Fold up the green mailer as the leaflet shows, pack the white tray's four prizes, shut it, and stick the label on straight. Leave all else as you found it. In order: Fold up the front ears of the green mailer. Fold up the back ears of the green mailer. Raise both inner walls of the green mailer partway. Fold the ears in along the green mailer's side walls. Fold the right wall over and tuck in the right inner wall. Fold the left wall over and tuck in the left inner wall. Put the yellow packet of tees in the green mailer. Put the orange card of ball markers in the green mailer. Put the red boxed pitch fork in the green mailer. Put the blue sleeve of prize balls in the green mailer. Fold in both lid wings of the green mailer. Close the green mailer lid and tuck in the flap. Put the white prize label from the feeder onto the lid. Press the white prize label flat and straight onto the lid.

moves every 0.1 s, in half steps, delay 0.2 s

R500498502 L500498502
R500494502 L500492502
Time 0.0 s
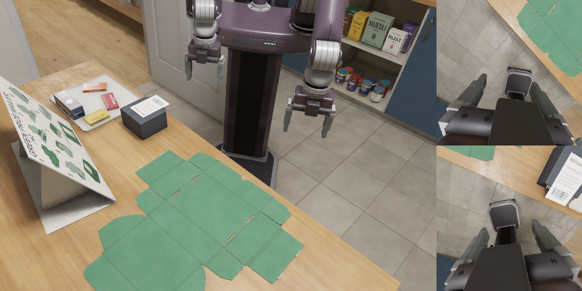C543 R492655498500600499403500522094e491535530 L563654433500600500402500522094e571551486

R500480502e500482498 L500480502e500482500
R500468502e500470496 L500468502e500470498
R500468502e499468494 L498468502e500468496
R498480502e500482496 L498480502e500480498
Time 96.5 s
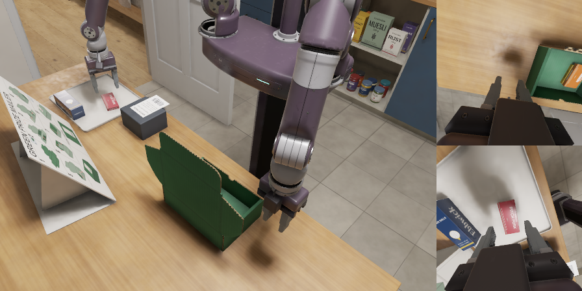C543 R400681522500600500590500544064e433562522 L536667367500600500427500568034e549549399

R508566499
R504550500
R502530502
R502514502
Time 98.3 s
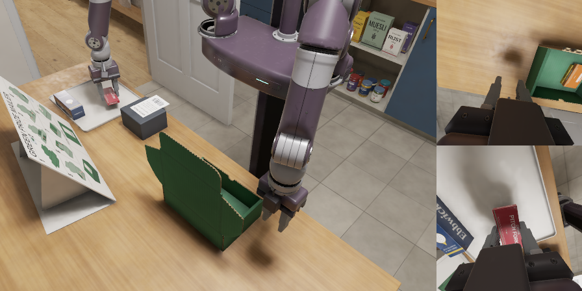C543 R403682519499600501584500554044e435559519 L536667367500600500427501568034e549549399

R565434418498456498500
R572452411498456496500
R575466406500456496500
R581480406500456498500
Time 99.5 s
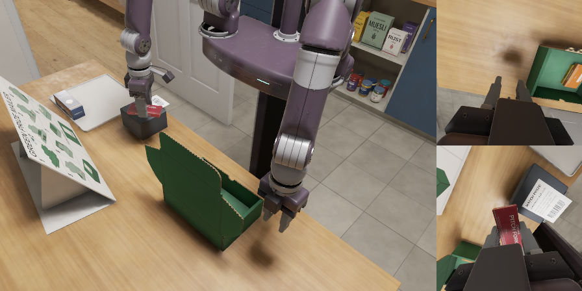C543 R451664461499600501503499600044e470542479 L536667366500600500427500568034e548549399

R586510407498456498500
R583510405498456498500
R579512404498456496500
R574516398498456496500
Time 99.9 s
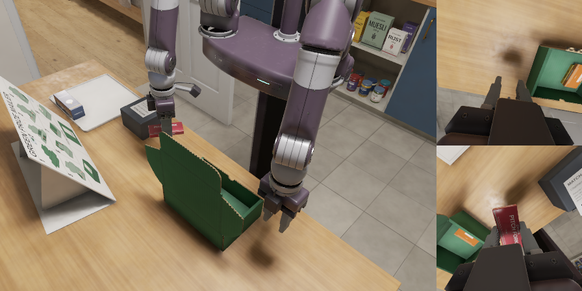C543 R469666441499600501471498596044e482547467 L536667366500600500427500568034e549549399

R568520397498456498500
R564524396498454498500
R557534401498458498500
R537568435498474498500
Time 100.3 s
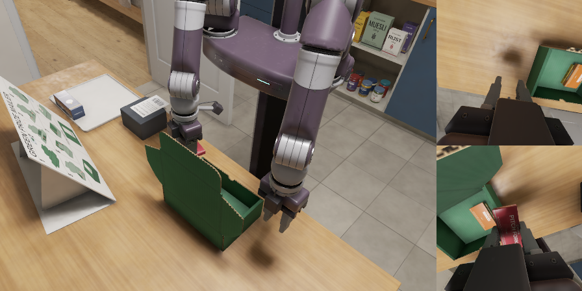C543 R484670419499600501441499581044e492557455 L536667366500600500427500568034e549549399

R517596472496488498500
R505576493
R502540502
R500516504
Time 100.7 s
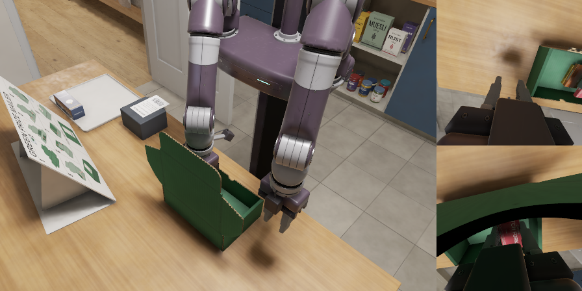C543 R491686407500600501429499570044e495574448 L536667366500600500427500568034e548549400

R500506502500500500514
R500502502
hold
hold
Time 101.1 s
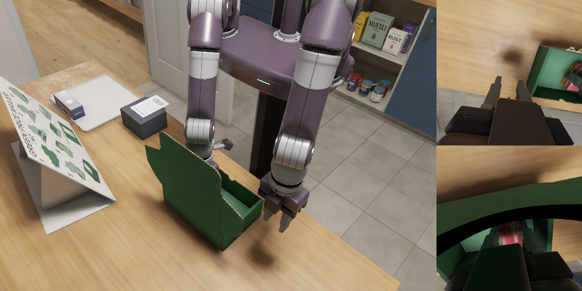C543 R491690407500600500428500570058e495576447 L537667366500600500427500568034e549549400

hold
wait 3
R498498504
hold
hold
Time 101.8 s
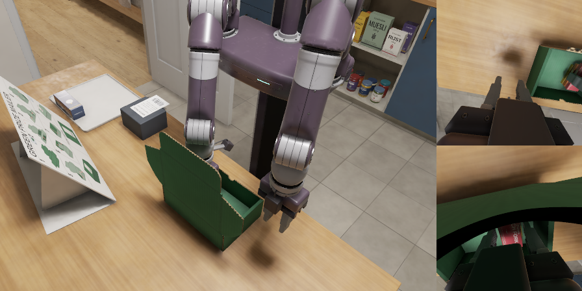C543 R491690407500600500429500570058e495576447 L536667366500600500427500568034e549549399

hold
R500446502
R495396509500502500500
R474398537500512500500
R450426570500524500500
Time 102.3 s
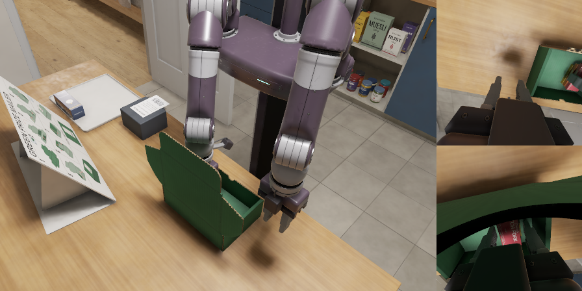C543 R491682407500600500429500570058e495567450 L536667366500600500427500568034e549549399

R432450591502532500500
R421466596502536500503e449444542 Le500502500
R414478593502536502500
R412484591502536502500
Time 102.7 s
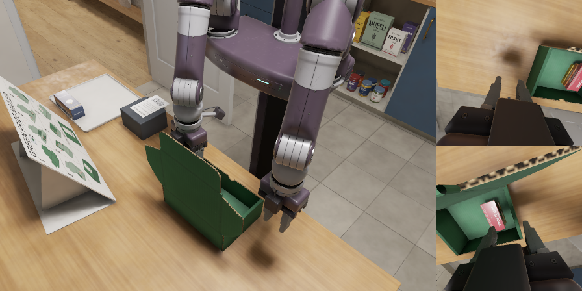C543 R479668422500600499443501582058e486551461 L536667367500600500427500568034e549549400

R408490590502536500500
R404492586502536500500
R399496583502536502500
R397502581502536502500
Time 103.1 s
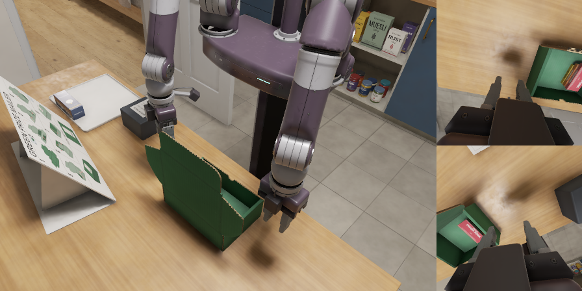C543 R460665441501600499467501594061e473546471 L536667366500600500427500568034e549549400

R397504579502536502500
R396506575500536502500
R396506575500536502500
R396506575502536502500
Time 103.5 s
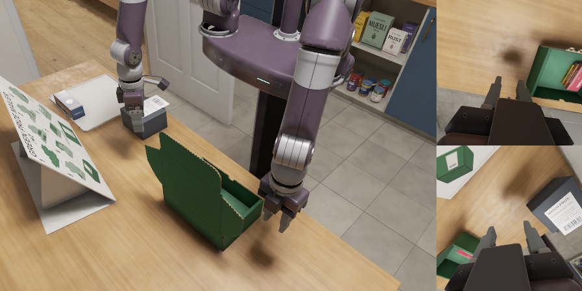C543 R438666457501600500493500600061e458547482 L536667366500600500427500568034e549549400

R394504575502536504500
R396504577502536504503
R399506579502536502500
R397506579500536502500
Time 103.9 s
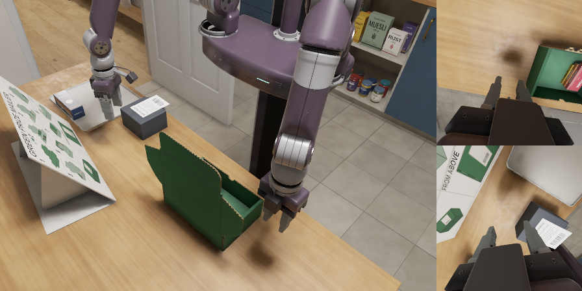C543 R415667473501600500520500598061e445551493 L536667367500600500427500568034e549549400

R399506579500536502500
R399506581502536502500
R399510579502536504500
R397512579502536504500
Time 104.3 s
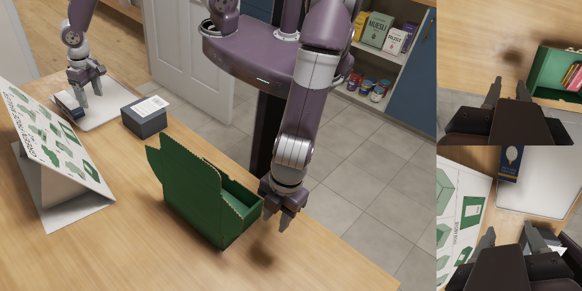C543 R393669490501600499545500589064e435560504 L536667367500600500427500568034e549549400

R396514577502536502500
R404516572500534502500
R443512545500522504500
R482504516
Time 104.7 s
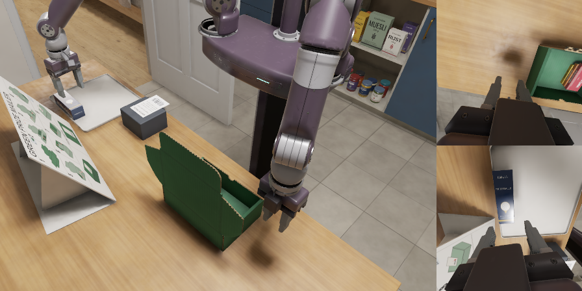C543 R371672506502600500567499574064e425576514 L536667367500600500427500568034e549549400

hold
hold
hold
R500498502
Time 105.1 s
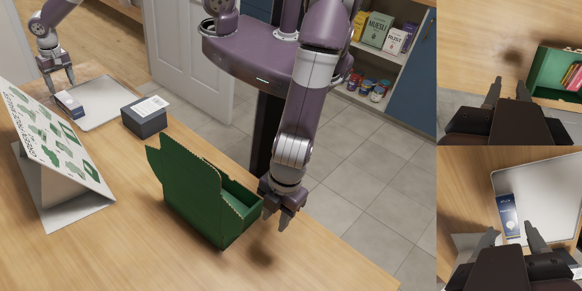C543 R366673510500600500572500570064e425579515 L536667367500600500427500568034e549549400

hold
hold
hold
hold
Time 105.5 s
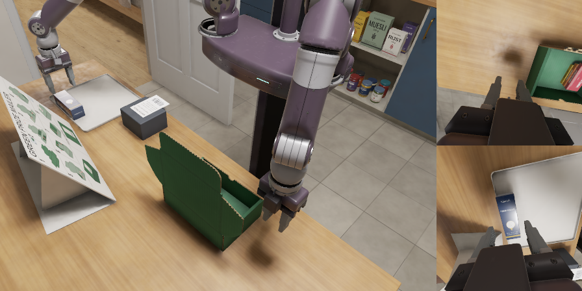C543 R366673510500600500572500570064e425579515 L536667367500600500427500568034e549549400

hold
R504498500
R504498498
hold
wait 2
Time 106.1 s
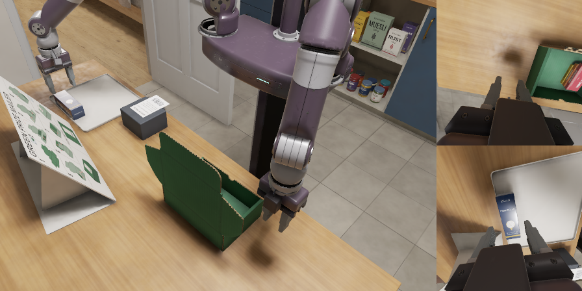C543 R366673509500600500572500570064e425579515 L536667367500600500427500568034e549549400

R504530502500500500503
R506560501
R506560499
R504546500
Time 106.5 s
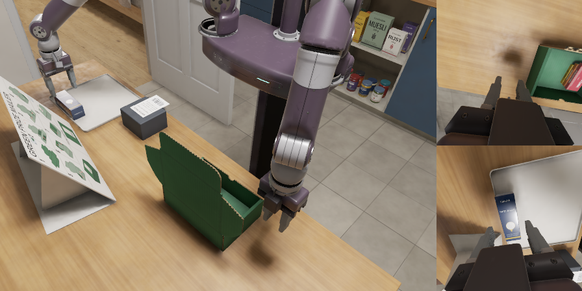C543 R367680509500600500572500570067e424584515 L536667367500600500427500568034e549549400

R502540500
R502536502
R502524502
R502514500
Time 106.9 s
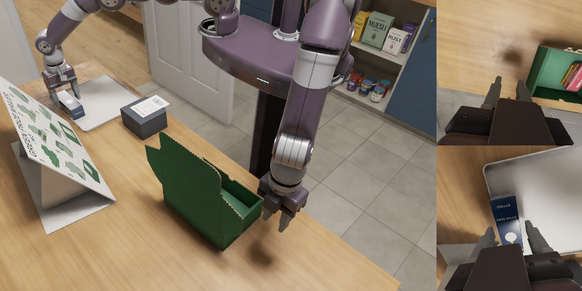C543 R367689509500600500572500570067e423592514 L536667367500600500427500568034e549549400

hold
hold
hold
R502498502500500500469
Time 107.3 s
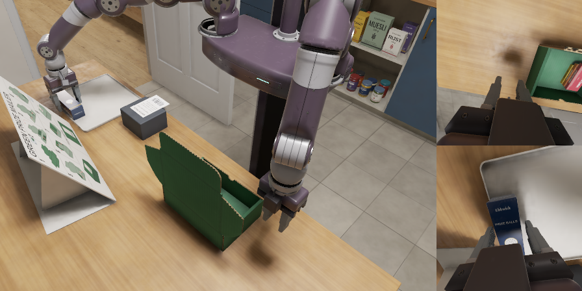C543 R367692509500600500572500570067e423594514 L536667367500600500427500568034e549549400

hold
hold
hold
hold
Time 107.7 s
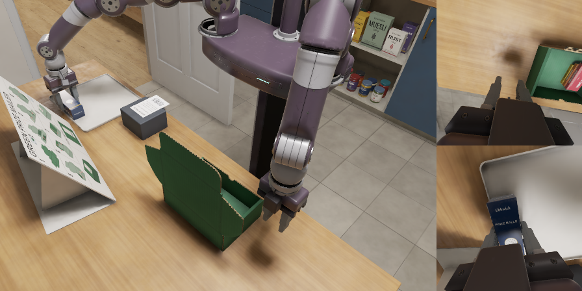C543 R367691509500600501572499570047e423594515 L536667367500600500427500568034e549549400

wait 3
R518456484498494500500
R536416465498488500500
R562412442500478500500
R584436425500472498500
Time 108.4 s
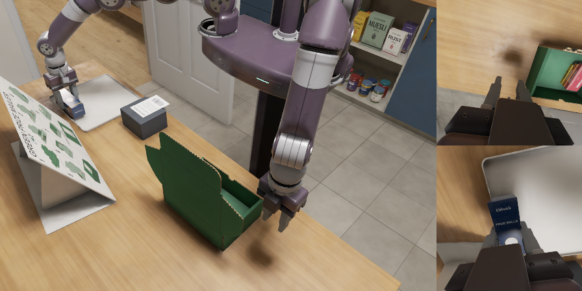C543 R370683506499600500568501573047e425583512 L536667367500600500427501568034e549549400

R591450417500470498500
R588456415500468498500
R588460415500468498500
R593464416500468498500
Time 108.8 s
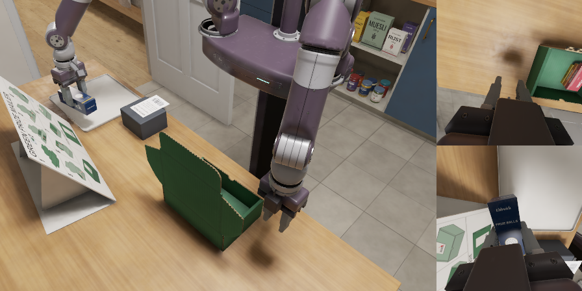C543 R388672488499600500551500586047e434564502 L536667367500600500427500568034e549549400

R599468418500468498500
R601472421500468498500
R604476425500468498500
R608480431500468498500
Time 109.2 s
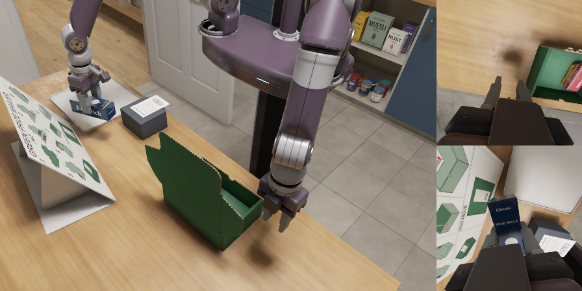C543 R408666470499600501529500596047e446553491 L536667367500600500427500568034e549549400

R611486436498470498500
R616488442498470498500
R618492445500468498500
R619494447500468498500
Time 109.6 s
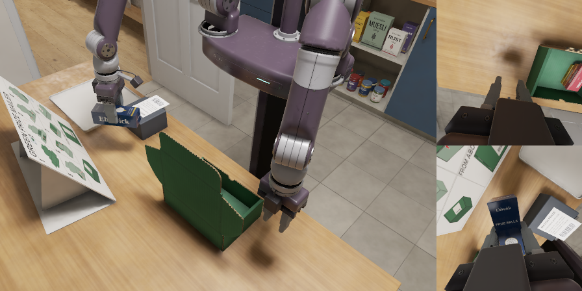C543 R432663456499600500506500600047e459546481 L536667366500600500427500568034e549549400

R619496447500468496500
R617498448500468496500
R616502444500468498500
R614502440498468498500
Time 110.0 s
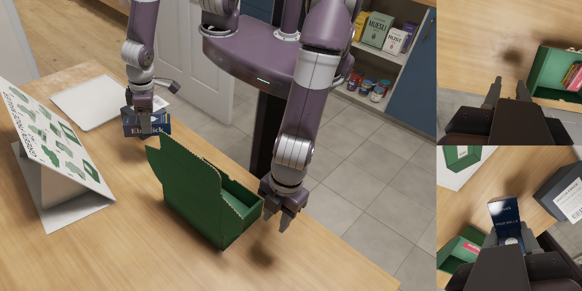C543 R457662444499600501482499598047e474544473 L536667366500600500427500568034e549549400

R609504435498468498500
R604506429498468498500
R599508420500468498500
R592510412500470496500
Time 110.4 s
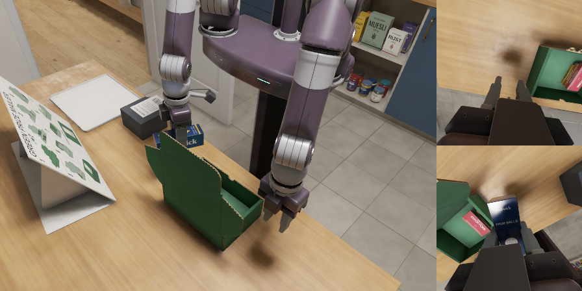C543 R481664429499600501459499591047e489547464 L536667366500600500427500568034e549549400

R583514401498468496500
R572516395498468498500
R559516388498468498500
R546516394496470498500
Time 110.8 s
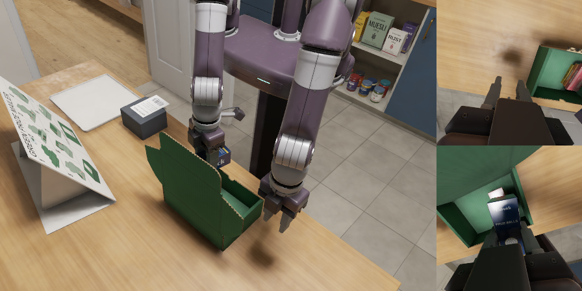C543 R498667408499600502439498579047e500558454 L536667366500600500427500568034e549549400

R526510432496482498500
R510502479
R502496500498498500500
hold
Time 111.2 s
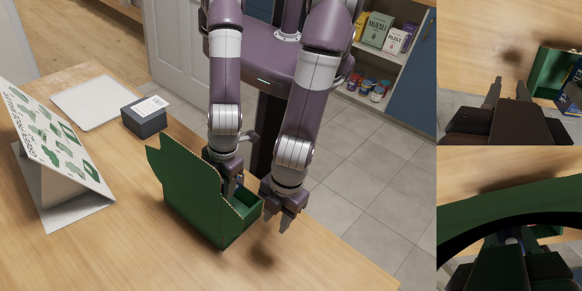C543 R505670393500600500429500570047e504569447 L536667366500600500427500568034e548549400

hold
hold
hold
hold
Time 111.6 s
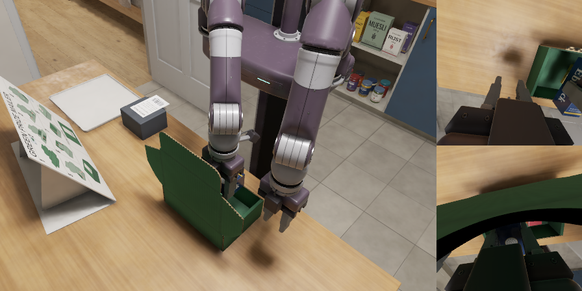C543 R505670393500600500428500570047e504569447 L536667366500600500427500568034e549549400

hold
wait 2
R498498504
hold
hold
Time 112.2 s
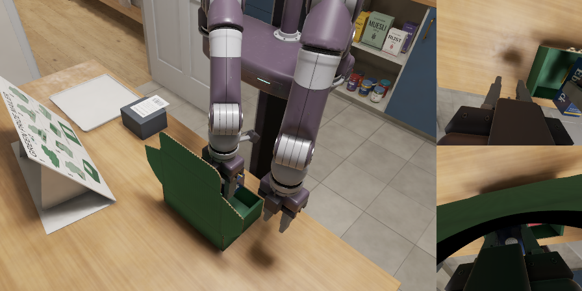C543 R505670393500600500428500570047e504569447 L536667366500600500427500568034e549549400

hold
R500532502
R504568502
R502586504
R500580502498498500500
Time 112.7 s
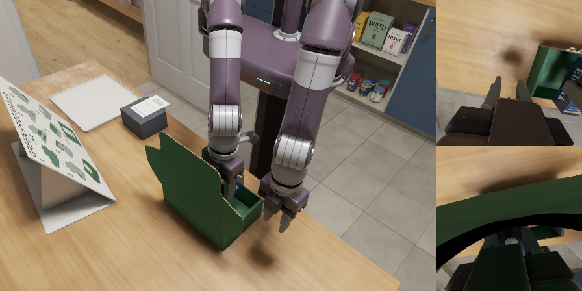C543 R505675393500600501428499570047e504575446 L536667366500600500427500568034e549549400

R500556504
R500530504
R500512504
R500506502498500500514
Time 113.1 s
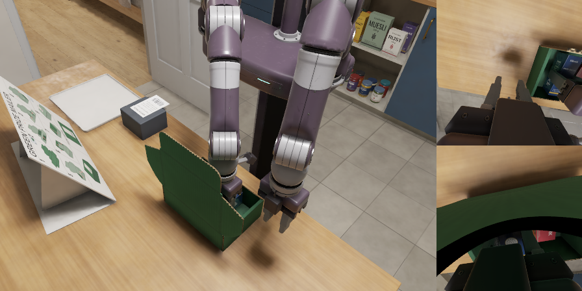C543 R505690393500600501428499569047e504585444 L536667366500600500427500568034e549549400

R500502502
hold
hold
R500492502
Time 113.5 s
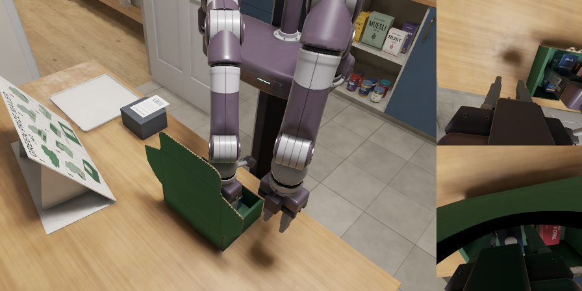C543 R505691393499600500428500569061e504586444 L536667366500600500427500568034e549549400

R500462502
R500430502
R500414504
R500416504
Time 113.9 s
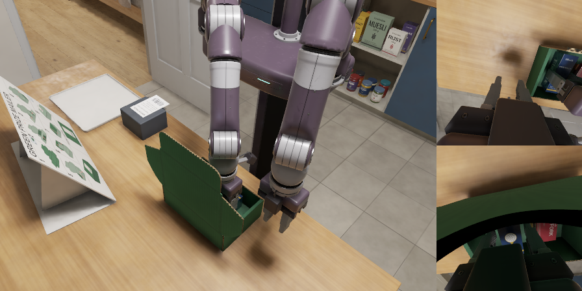C543 R505684393499600499428500569061e504579445 L536667366500600500427500568034e549549400

R500446504502500500500
hold
R498498502
hold
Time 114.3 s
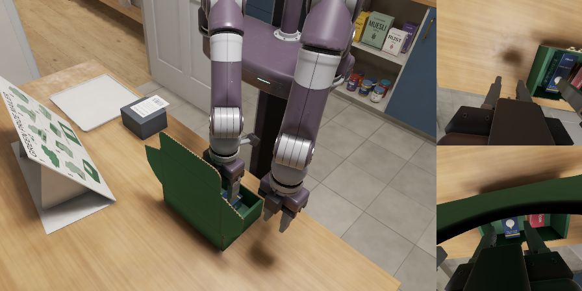C543 R505672393500600500428500569061e504571447 L536667366500600500427500568034e549549400

hold
hold
hold
B499503500
B496513499
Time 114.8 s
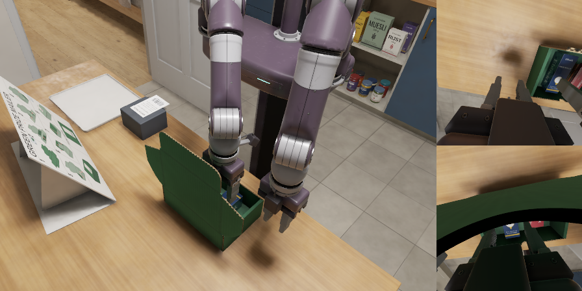C543 R505673393500600500428500569061e504571447 L536667366500600500427500568034e549549400

B492527498
B488540498
B485548498
B484553498
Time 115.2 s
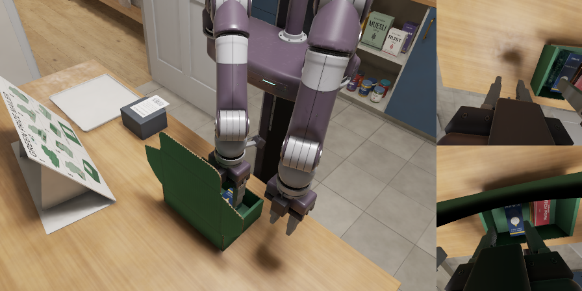C543 R513672389500600500428500569061e514571442 L545667362501600499427501568034e558549395

B485552498
B486548498
B489538498
B492526499
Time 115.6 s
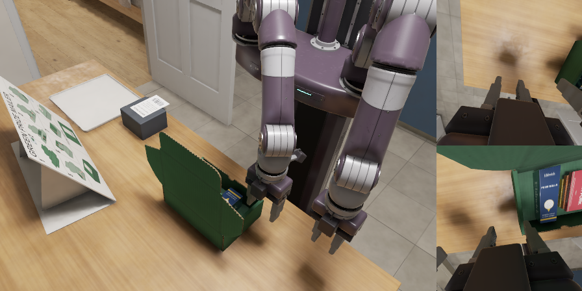C543 R535673378499600500428499570061e534571432 L566667351500600500427500569034e578549384

B496511500
hold
hold
hold
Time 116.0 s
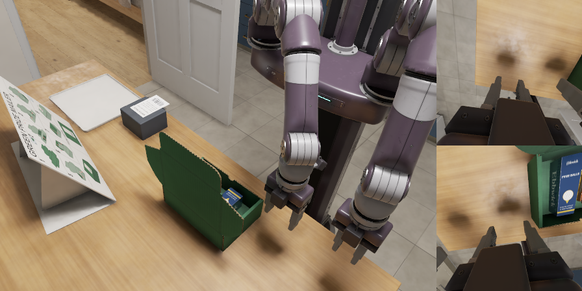C543 R541672375499600500429500570061e540571429 L572667348500600500428500569034e584549382

hold
hold
hold
hold
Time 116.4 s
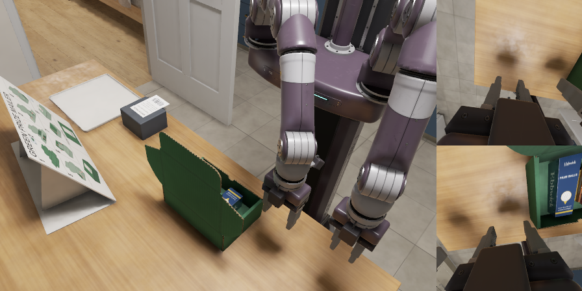C543 R541673375499600500429499570061e540571429 L572667348500600500428500569034e584549381

hold
hold
R461488529498480500500 L463484514500528502500
R424476553496460500500 L427470527501558506500
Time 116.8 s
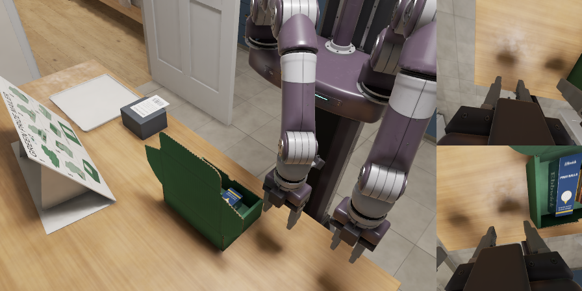C543 R540673375500600500429500570061e540571429 L571667348500600500428500569034e584549381

R405472566496454498500 L410464535499568508500
R403472568496452498500 L410464535499568508500
R407474566496452500500 L413466533501568506500
R409474563496452500500 L413464531501570508500
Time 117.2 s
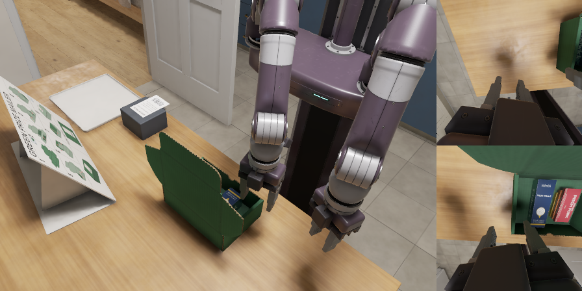C543 R522668388501600496410502544061e529559436 L554660354496600500466498594034e576545388

R409472563498454500500 L413462529501570508500
R407472566498452500500 L411460527501570508500
R407474566496452500500 L412456519501568508500
R405474566496452500500 L410454509501568508500
